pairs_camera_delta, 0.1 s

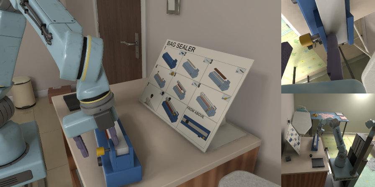R -62 102 470, 23 86 46, 92 -34 18, 57. Base. Camera 398, -2 -91 -40

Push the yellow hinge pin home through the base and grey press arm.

position x=+0 y=+2 z=+1 rotation rx=+0.5 ry=-0.5 rz=-0.2 grip=-40 | base forward=+0 left=+0 turn_left=+0.0
